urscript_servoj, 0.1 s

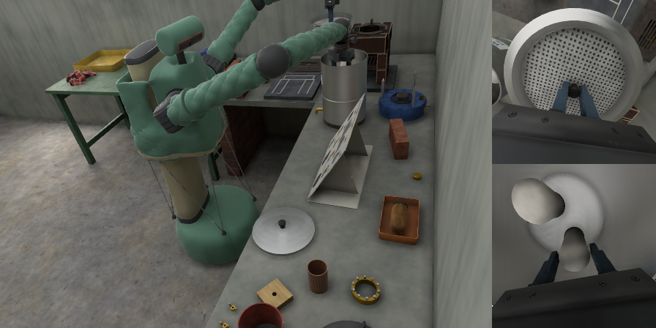R joints 117 9 -106 85 -63 82 7, 760 175 267, 0 0 -100, 90 -43 0, 59. L joints 147 64 -128 98 114 -102 28, 686 520 413, 0 0 -100, 0 100 0, 21. Torso joints 469. Camera 884 -1464 1002, -31 75 -58, 95 27 -17
servoj([2.0416, 0.1527, -1.8428, 1.4908, -1.0968, 1.4276, 0.1184]) # right
rq_move(119) # right
servoj([2.5711, 1.1144, -2.2301, 1.7071, 1.9858, -1.7824, 0.4960]) # left
rq_move(206) # left
set_torso([0.469])

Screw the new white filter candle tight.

servoj([1.9962, 0.1621, -1.7814, 1.4884, -1.1497, 1.4734, -0.3655]) # right
servoj([2.5717, 1.1137, -2.2297, 1.7061, 1.9865, -1.7836, 0.4958]) # left
rq_move(255) # left
